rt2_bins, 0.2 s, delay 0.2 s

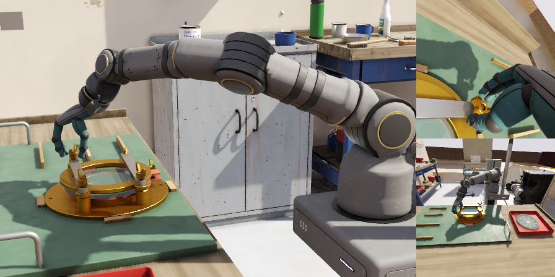R 566 -363 90, 0 -3 -100, 80 -60 2, 30, tips 13 18 104, 18 60 105, 4 60 105. Base. Camera 645 873 476, -28 -92 -29, -95 30 -1

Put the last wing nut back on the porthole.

0 101 124 137 129 129 148 161 128 128 128 128 128 128 128 128 128 128 128 128
